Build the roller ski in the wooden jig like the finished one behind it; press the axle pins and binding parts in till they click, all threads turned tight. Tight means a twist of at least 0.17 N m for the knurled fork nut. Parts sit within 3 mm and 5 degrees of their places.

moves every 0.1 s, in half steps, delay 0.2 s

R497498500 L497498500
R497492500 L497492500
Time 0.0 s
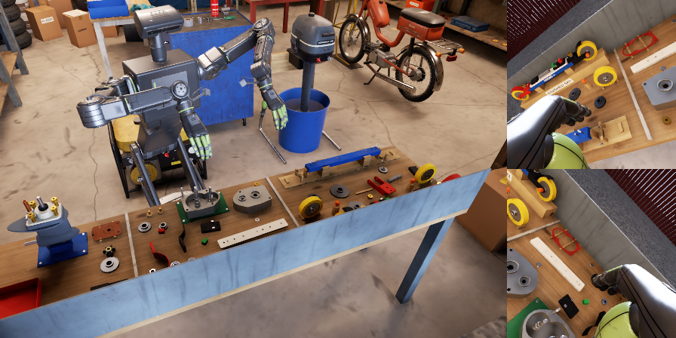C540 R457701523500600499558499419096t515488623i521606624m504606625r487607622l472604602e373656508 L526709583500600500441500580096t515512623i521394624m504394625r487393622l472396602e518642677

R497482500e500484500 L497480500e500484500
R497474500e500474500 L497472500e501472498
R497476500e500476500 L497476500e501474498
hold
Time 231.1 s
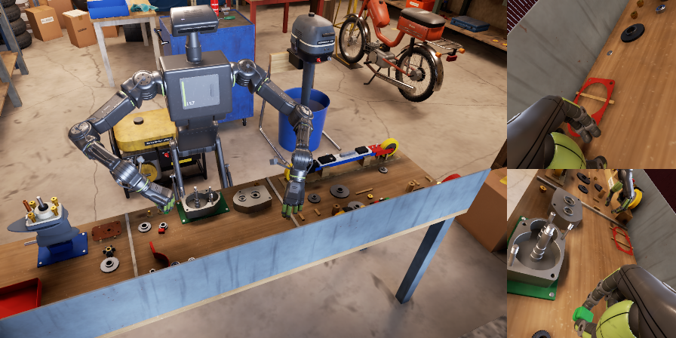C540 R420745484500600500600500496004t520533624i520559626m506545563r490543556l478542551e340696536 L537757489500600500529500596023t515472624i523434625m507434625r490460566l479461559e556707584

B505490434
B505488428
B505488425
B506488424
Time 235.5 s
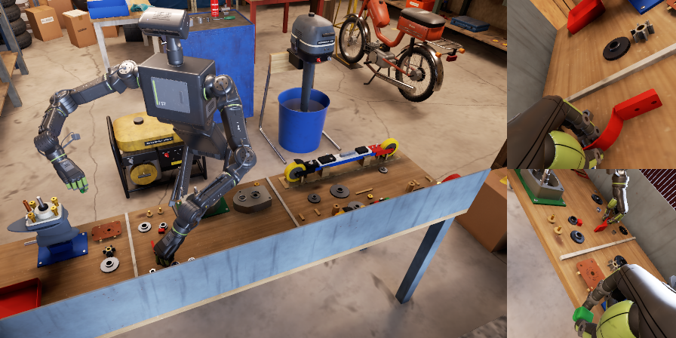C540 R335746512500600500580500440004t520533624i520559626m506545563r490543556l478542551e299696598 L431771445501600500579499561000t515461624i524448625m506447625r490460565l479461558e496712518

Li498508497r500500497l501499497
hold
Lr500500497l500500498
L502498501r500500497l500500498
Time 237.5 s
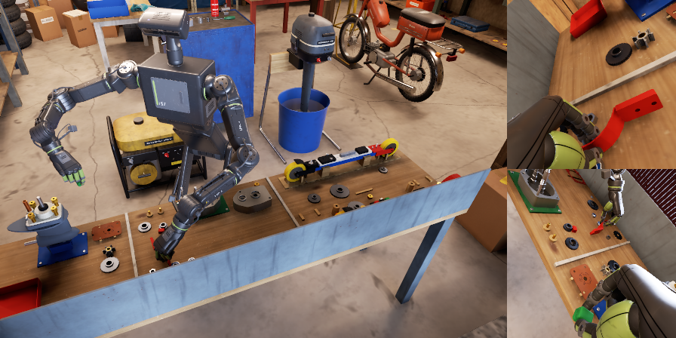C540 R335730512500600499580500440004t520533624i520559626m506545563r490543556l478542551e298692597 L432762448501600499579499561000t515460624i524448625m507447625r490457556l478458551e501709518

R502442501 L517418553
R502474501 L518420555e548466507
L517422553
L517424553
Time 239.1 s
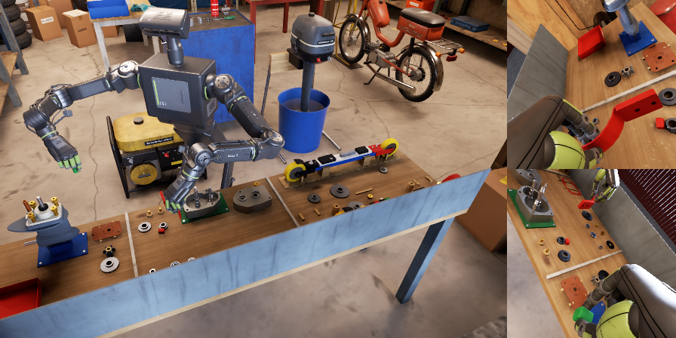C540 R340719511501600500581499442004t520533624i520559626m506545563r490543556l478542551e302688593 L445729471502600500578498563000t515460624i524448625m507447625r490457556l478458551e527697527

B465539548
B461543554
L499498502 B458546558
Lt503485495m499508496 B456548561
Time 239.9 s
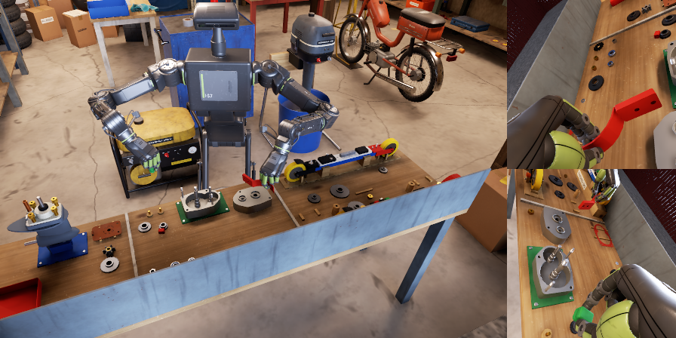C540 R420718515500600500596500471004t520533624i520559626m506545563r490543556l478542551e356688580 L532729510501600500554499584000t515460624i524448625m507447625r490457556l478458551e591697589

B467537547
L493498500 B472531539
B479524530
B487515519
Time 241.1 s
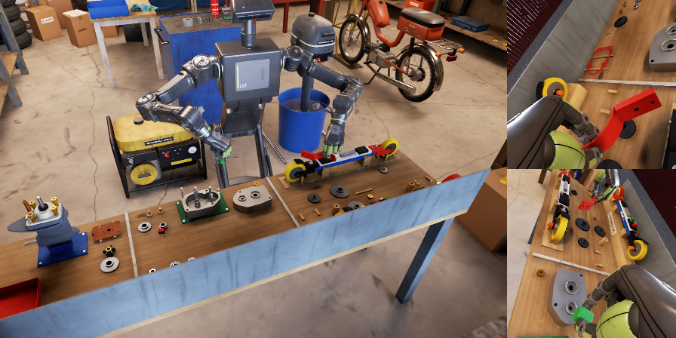C540 R485718531500600500600500497004t520533624i520559626m506545563r490543556l478542551e407688577 L594729556501600501530499595000t515460624i524448625m507447625r490457556l478458551e631697647

B488559551
B487561553
B486562554
B486562554
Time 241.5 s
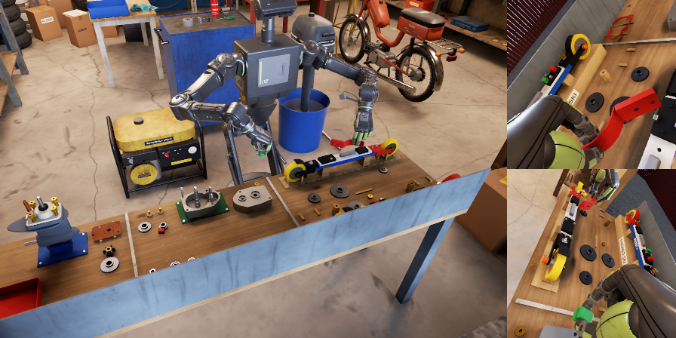C540 R526718542500600500599500511004t520533624i520559626m506545563r490543556l478542551e442688577 L631729583501600501515499599000t515460624i524448625m507447625r490457556l478458551e654697679

B487560553
B488556549
B489551544
B491545538
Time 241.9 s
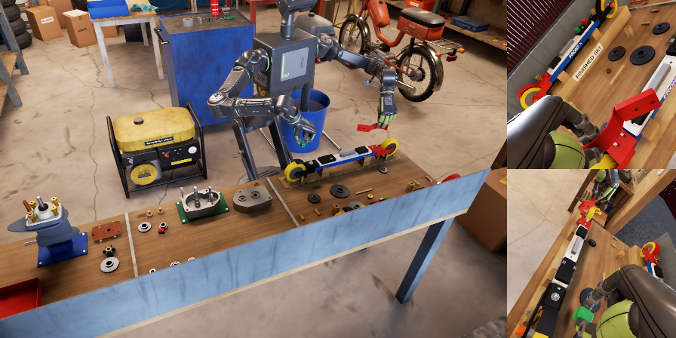C540 R569718562500600500596500527004t520533624i520559626m506545563r490543556l478542551e479688582 L665729619501600501500499600000t515460624i524448625m507447625r490457556l478458551e672697716

B493537532
B495528524
B497518516
B499508508
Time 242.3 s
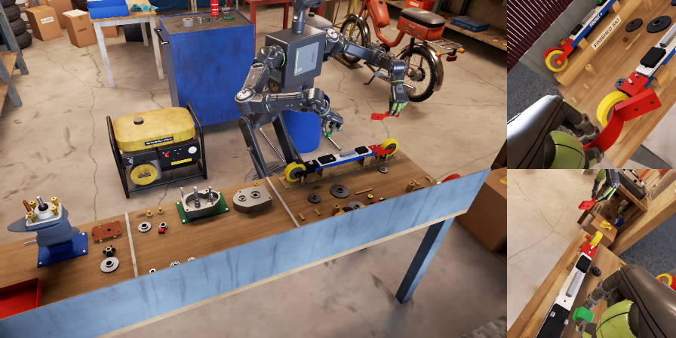C540 R593718577500600499593500536004t520533624i520559626m506545563r490543556l478542551e502688589 L684729644500600501490500599000t515460624i524448625m507447625r490457556l478458551e681697741

hold
hold
hold
hold
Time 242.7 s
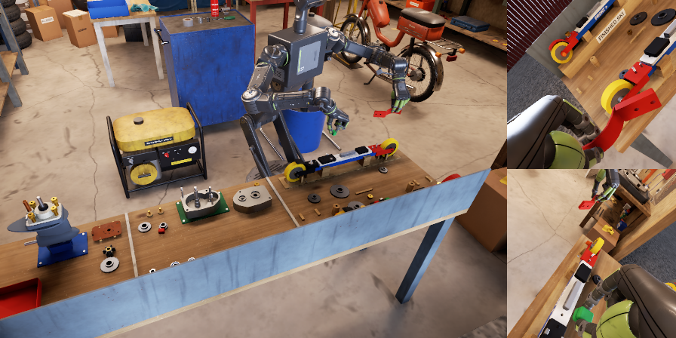C540 R595718578500600500593500537004t520533624i520559626m506545563r490543556l478542551e505688589 L685729646501600501489499599000t515460624i524448625m507447625r490457556l478458551e682697744

hold
hold
hold
hold
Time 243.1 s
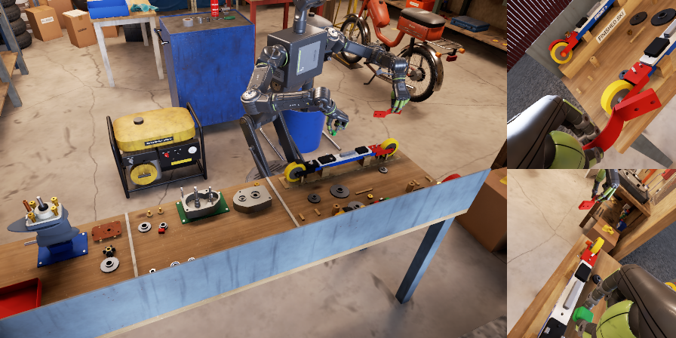C540 R596718579500600500593500538004t520533624i520559626m506545563r490543556l478542551e505688589 L685729646501600501488499599000t515460624i524448625m507447625r490457556l478458551e682697744

R503532500 L487488523500478500500
R507566500 L475476549500454500500
R510588503 L469470567500446500500
R510594503498502499500 L466468570499446502500
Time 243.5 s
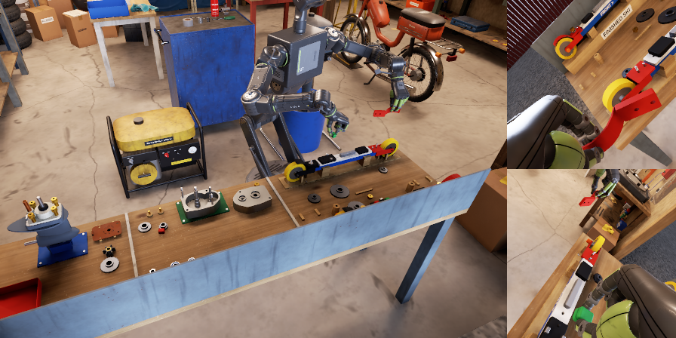C540 R597725578500600500593500538004t520533624i520559626m506545563r490543556l478542551e506691590 L683727651501600501472499596000t515460624i524448625m507447625r490457556l478458551e682696748

R507586500 L471472561499446502500
R504568501 L476478547500450500500
R503538500 L486488527502468501500
L494494511
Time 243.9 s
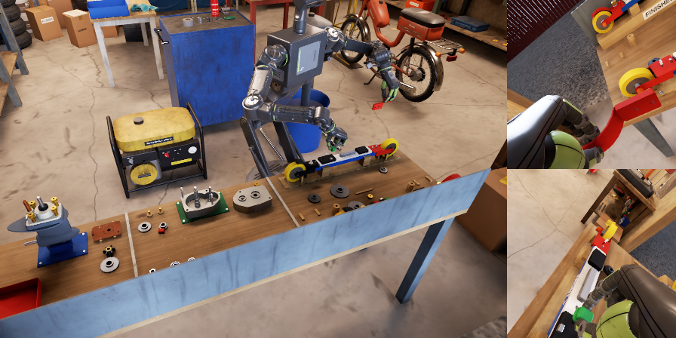C540 R599743578500600500593500537004t520533624i520559626m506545563r490543556l478542551e507698592 L677721664501600499438501578000t515460624i524448625m507447625r490457556l478458551e681694755

L498498503502498501500
R498496503
L499498502
hold
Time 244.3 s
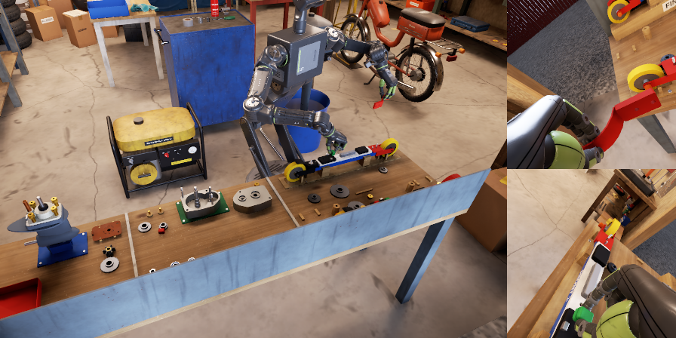C540 R599745578501600499593500537004t520533624i520559626m506545563r490543556l478542551e507698592 L676721665500600500433500574000t515460624i524448625m507447625r490457556l478458551e681694754

R500498500497500500500
R501498498492500497500
R501500498491498495500
R498502499
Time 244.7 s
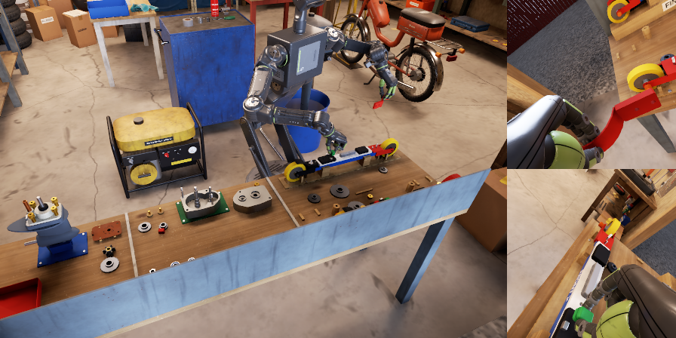C540 R599745578501600497593500537004t520533624i520559626m506545563r490543556l478542551e507698592 L676721665500600500433500575000t515460624i524448625m507447625r490457556l478458551e681694754

R499504502498500499500
R499508502 Lt501485494
R499508502
R500508500
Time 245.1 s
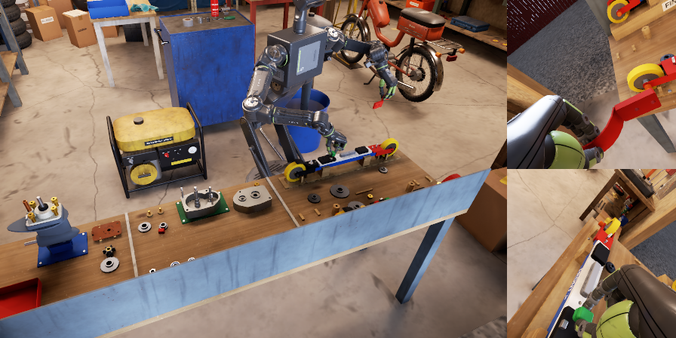C540 R599746578503600495593500538004t520533624i520559626m506545563r490543556l478542551e506699592 L676721665500600500433500575000t515460624i524448625m507447625r490457556l478458551e681694754

R499508502
R499508502
R499506502
hold
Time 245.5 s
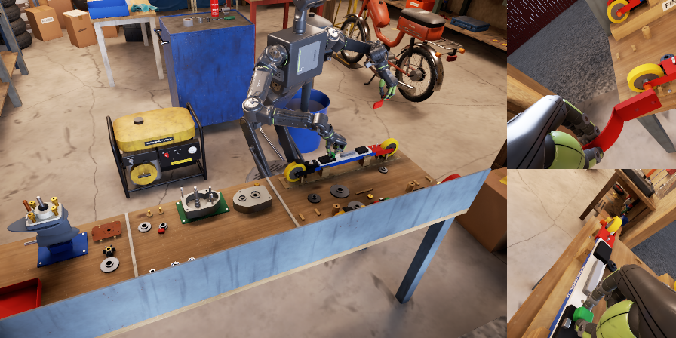C540 R599748578503600495593499538004t520533624i520559626m506545563r490543556l478542551e506700593 L676721665500600500433500575000t515460624i524448625m507447625r490457556l478458551e681694754

Rt503521492
R499498502
hold
hold
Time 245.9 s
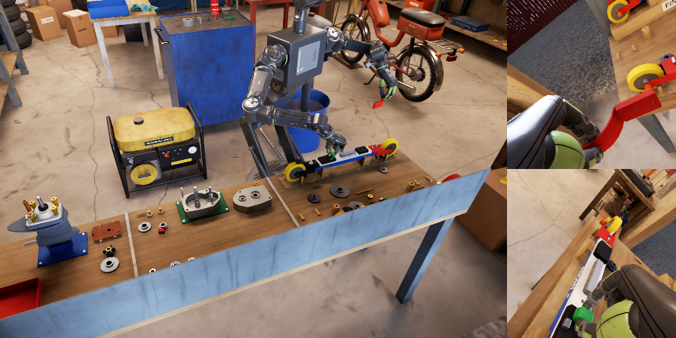C540 R599748578503600494593499537004t520533624i520559626m506545563r490543556l478542551e506700593 L676721665500600500433500575000t515460624i524448625m507447625r490457556l478458551e681694754

hold
hold
hold
R497502500
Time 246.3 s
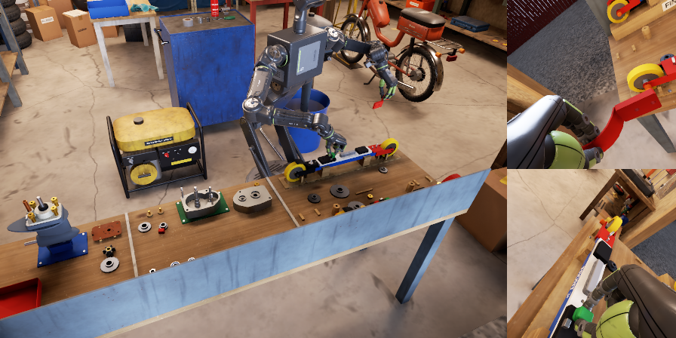C540 R599748578503600495593499538004t520533624i520559626m506545563r490543556l478542551e506700593 L676721665500600500433500575000t515460624i524448625m507447625r490457556l478458551e681694754

R497508500
R499514502
R499516502
R497520500
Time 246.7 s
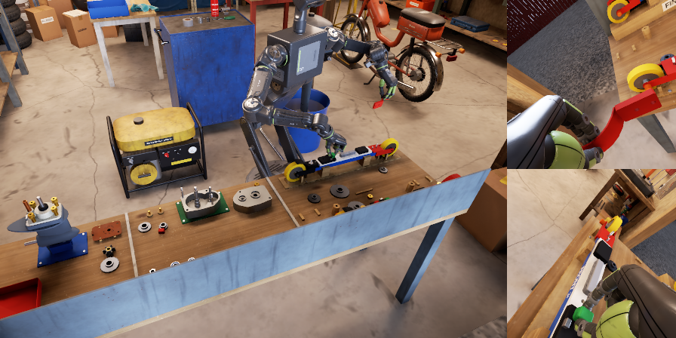C540 R600749578503600494593499537004t520533624i520559625m506545563r490543556l478542551e506700593 L676721665500600500433500575000t515460624i524448625m507447625r490457556l478458551e681694754

R497522500
R496522502t497521492
hold
hold
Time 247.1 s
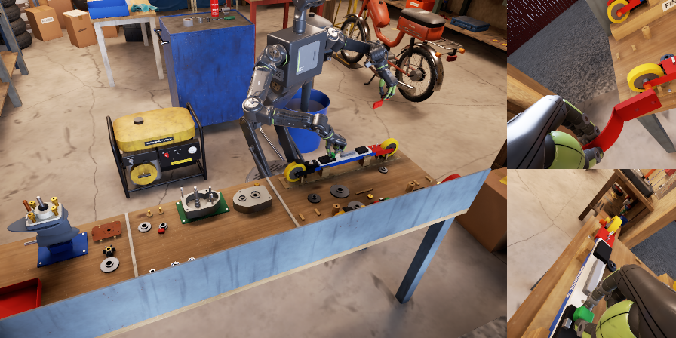C540 R600749578504600494593499537004t520533624i520558625m506545563r490543556l478542551e506700593 L676721665500600500433500575000t515460624i524448625m507447625r490457556l478458551e681694754

hold
hold
R500510500500510500500
R504498501500518500500
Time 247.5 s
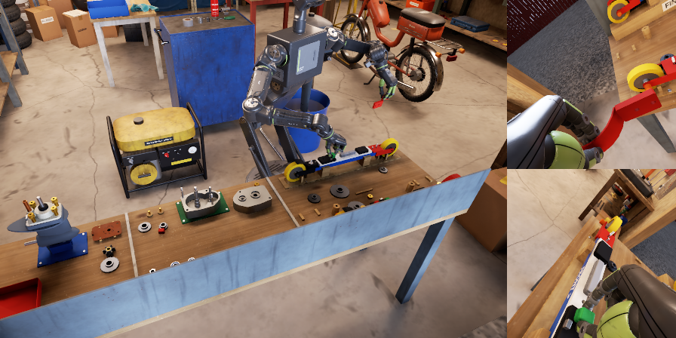C540 R600749578504600494593499537004t517533624i520558625m506545563r490543556l478542551e506700593 L676721665500600500433500575000t515460624i524448625m507447625r490457556l478458551e681694754

R504498501500514500500
hold
hold
hold
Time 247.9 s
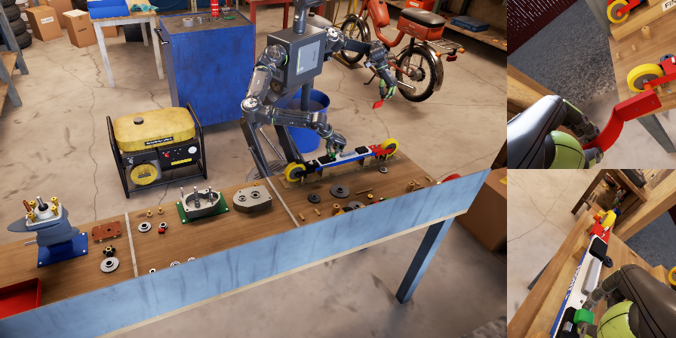C540 R600748578503600494596499529004t516532624i520558625m506545563r490543556l478542551e505700593 L676721665500600500433500575000t515460624i524448625m507447625r490457556l478458551e681694754

R502498501t501511497i499490496
R500498500t501500500i500500501
R500498500t500498500i500502500
Rt500496500i501504500
Rt499493500i500510500m500499503r500499502l500499501 Lt503485494
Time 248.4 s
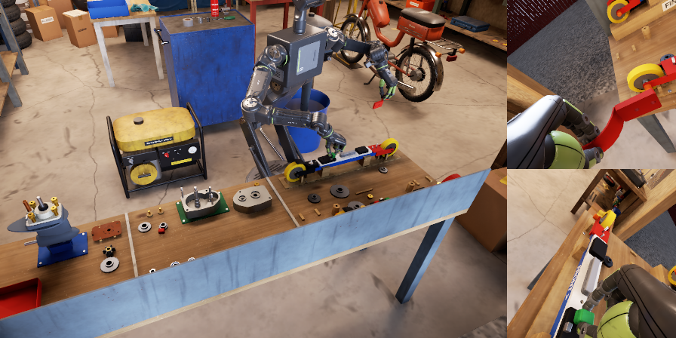C540 R600748578503600494596499529006t516530624i520559626m506545563r490543556l478542551e505700593 L676721665500600500433500575000t515460624i524448625m507447625r490457556l478458551e681694754

R497494500t499492500i497511500m500499507r500497503l501497503
R499484502t499496500i496508500m500499509r500499505l500499504
R499474502r500499503l500499503
R499474502t500501500i498500500m500500505r500501505l500500506
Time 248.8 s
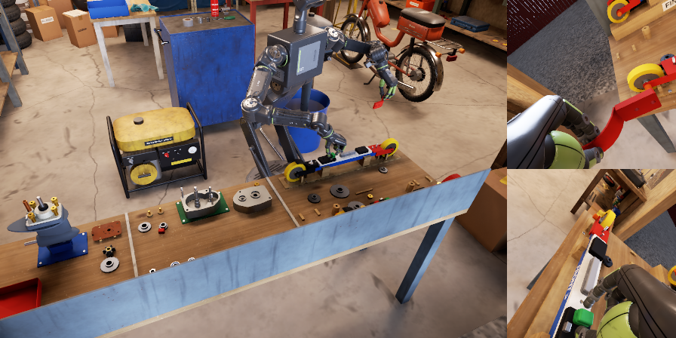C540 R600748578503600494596499529018t515523624i519568626m506544567r490541558l478540553e504699593 L677721665500600500433500575000t515460624i524448625m507447625r490457556l478458551e681694754

R500478503r500499505
R511486509i499500500m500500502r500499505
R521494511i499500500
R523500513
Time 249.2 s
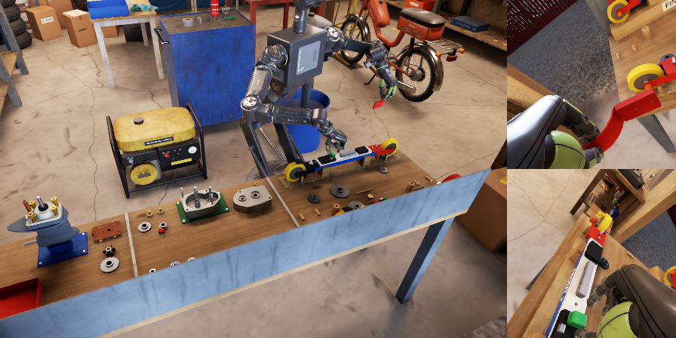C540 R600743578503600494596499529018t515523624i516570625m506543573r490541564l478539559e505698592 L676721665500600500433500575000t515460624i524448625m507447625r490457556l478458551e681694754

R519500512
R511504509
R502508504
hold
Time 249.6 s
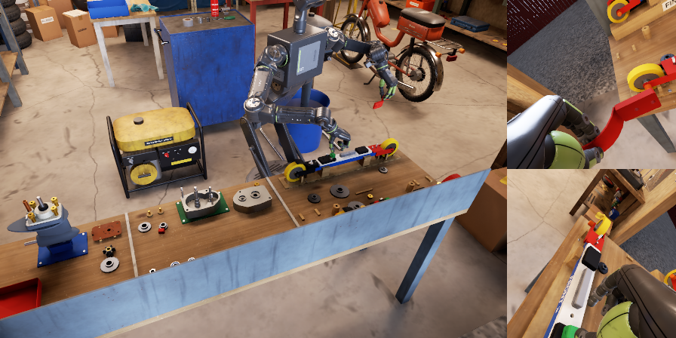C540 R605743580503600494596499529018t515523624i515570625m506543574r490540566l478540559e509699592 L677721665500600500433500575000t515460624i524448625m507447625r490457556l478458551e681694754

hold
hold
hold
R499502502
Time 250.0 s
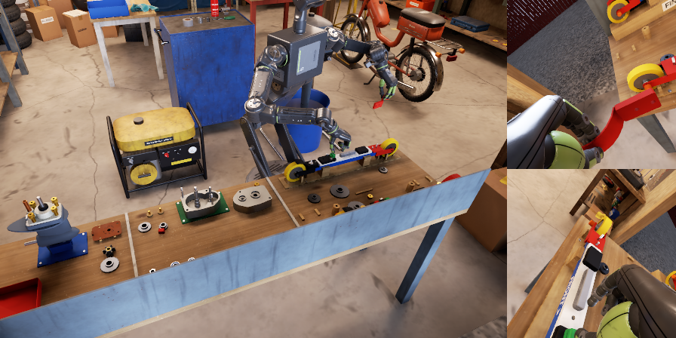C540 R605745580503600494596499529018t515524624i515570625m506543574r490540566l478540559e509700592 L676721665500600500433500575000t515460624i524448625m507447625r490457556l478458551e681694754

R499506502
R499512502
R499518502
R497524500
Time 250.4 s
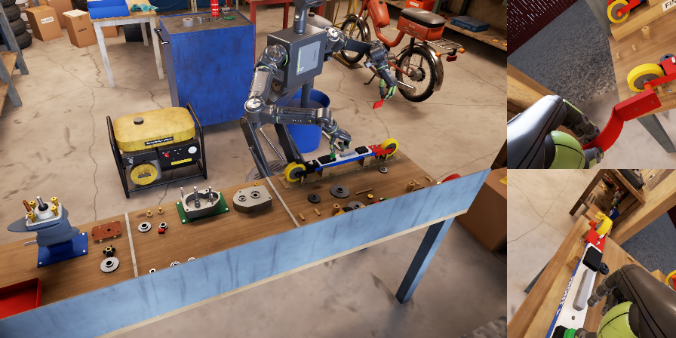C540 R605745580503600494596499529018t515523624i515570625m506543574r490540566l478540559e509700592 L676721665500600500433500575000t515460624i524448625m507447625r490457556l478458551e681694754

R497528500t499501500
R497532500502500501500
R497536500
R497538500t499502501
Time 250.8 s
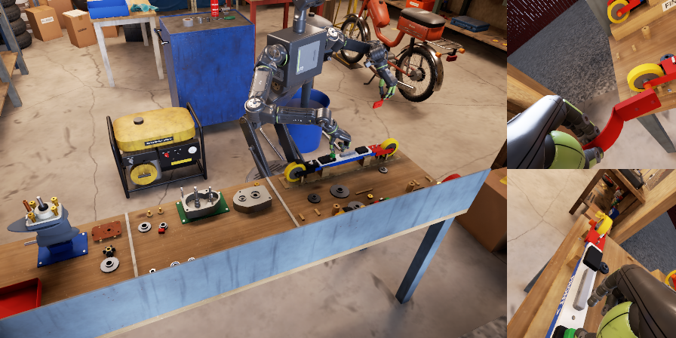C540 R605745580503600493596499528019t515523624i515570625m506543574r490540566l478540559e509700592 L676721665500600500433500575000t515460624i524448625m507447625r490457556l478458551e681694754

hold
hold
R497540500
hold
Rt499503501
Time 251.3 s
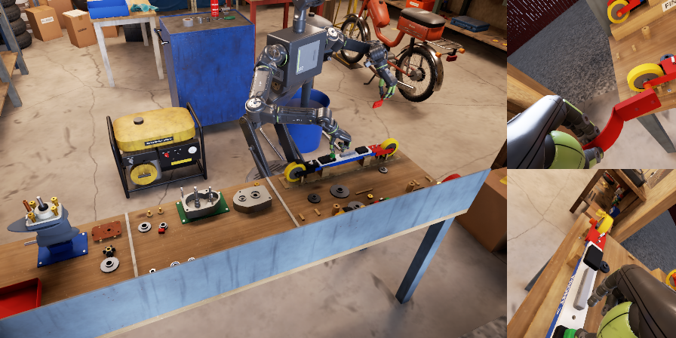C540 R605745580502600493596500528019t515523624i515570625m506543574r490540566l478540559e510700592 L676720666500600500433500575000t515460624i524448625m507447625r490457556l478458551e681694754

hold
R497532500
R497516500501500498500t499504500
R497502500
R499492502500500497500
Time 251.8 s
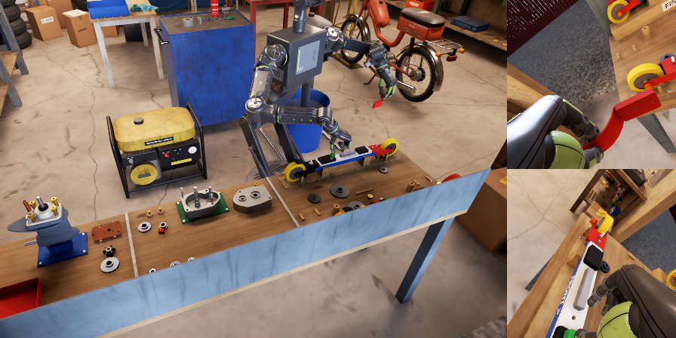C540 R605745580501600493596501528018t515523625i515570625m506543574r490540566l478540559e510700592 L676721665500600500433500575000t515460624i524448625m507447625r490457556l478458551e681694754

R500478503
R496462505502498497500t500499500
R494464505
Rt501498500
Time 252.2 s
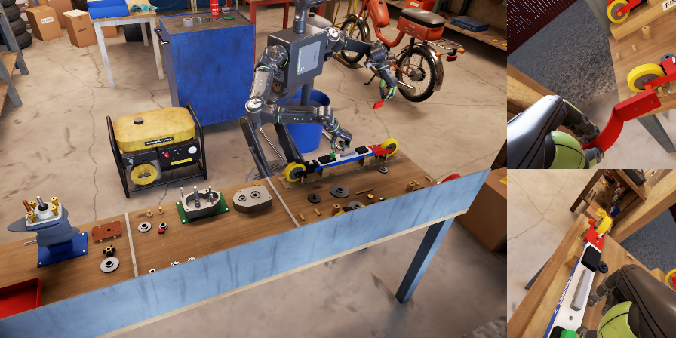C540 R605741580502600494596500528015t514526625i515570625m506543574r490540566l478540559e509699591 L677721665500600500433500575000t515460624i524448625m507447625r490457556l478458551e681694754

R499496502501500498500
hold
R499498502
Rt500499500i500502500
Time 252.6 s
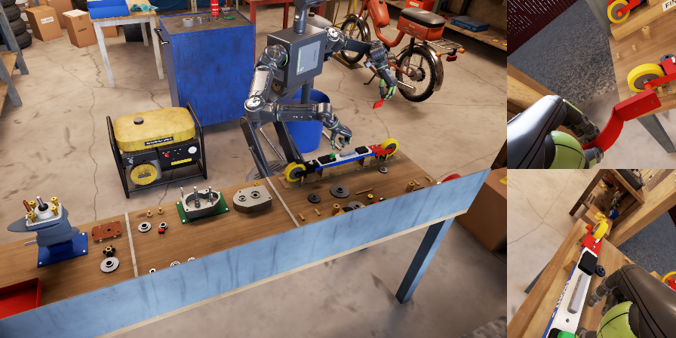C540 R605739581503600494596499528017t515524625i515570625m506543574r490540566l478540559e509698591 L676721665500600500433500575000t515460624i524448625m507447625r490457556l478458551e681694754

Rt499491501i499510501
Rt499479501i499523501
Rt500469499i500530499
Rt501472497i501525497
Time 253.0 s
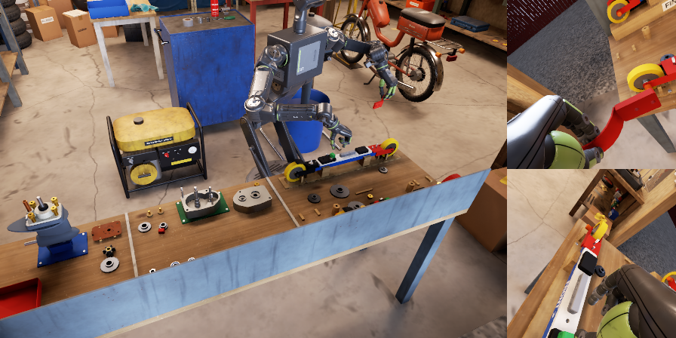C540 R605739581503600494596499528031t514516626i514580627m506543574r490540566l478540559e509698591 L676721665500600500433500575000t515460624i524448625m507447625r490457556l478458551e681694754

Rt501482497i501514497
hold
hold
hold
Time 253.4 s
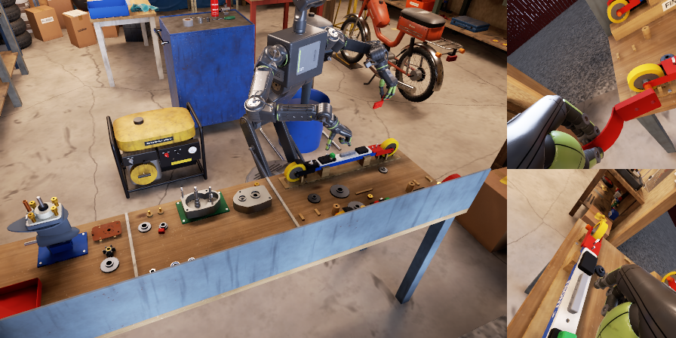C540 R605739581503600494596499528070t515488623i515605624m506543574r490540566l478540559e509698591 L676721665500600500433500575000t515460624i524448625m507447625r490457556l478458551e681694754

Lt501485495
R505492509495506494500t500516501i500489501 L493498490504498508500
R519480525488518483500t500517500i500489502 L483496469510494523500
R531466539483526477500t500515498i500487501 L473494449514492534500
R541458552482528474500t500509493i500488491 L466494436516492538500
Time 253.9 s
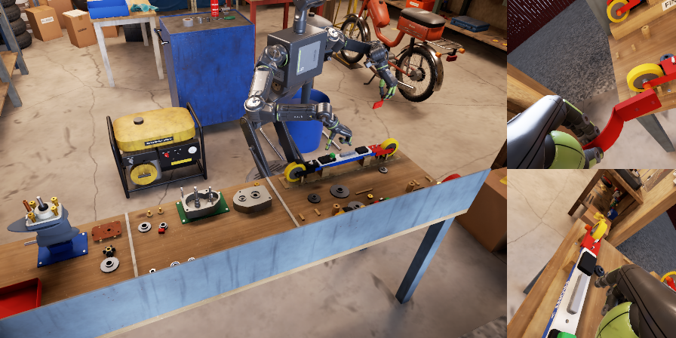C540 R606738582506599491597497525061t515495624i515599625m506543574r490540566l478540559e507698592 L675721663495600502433495574000t515460624i524448625m507447625r490457556l478458551e682695749

R546454558484530472500t501511485i500489489 L463494431516492538500
R549452561484530472500i501489485 L459494428515490537500
R549452561481530473500t500504499i500496499 L457496429515490537500
R550452559481530473500t500499499i501497493 L457496429515492537500e484486409
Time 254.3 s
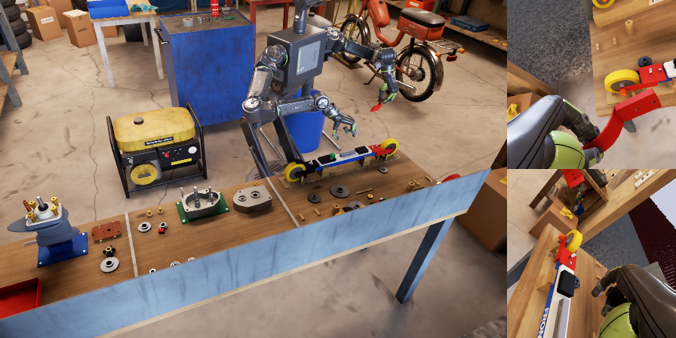C540 R616729592522595476598479506035t516512614i515583617m506543574r490540566l478540559e509703593 L667720649467594513433468567000t515460624i524448625m507447625r490457556l478458551e681697726

R552450558481530473500t499501497i500499495 L458496430515492537500e484476419
R552450558481530473500t498501495 L463496433515490537500
R550454556481530473500t500501496 L468498443515490537500
R550458553481530473500 L474500455515490537500
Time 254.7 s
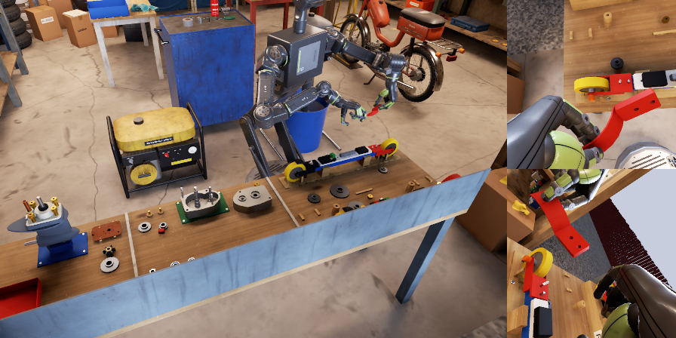C540 R627719604533585458591459489031t516515610i516578608m506543574r490540566l478540559e527714598 L657719634442579520442443557000t515460624i524448625m507447625r490457556l478458551e677694708

R547468541483526477500 L482498471512492527500
R540488521488518483500 L491498488506496512500
R526502505493510490500 L497498498500500503500
R510502500495504496500
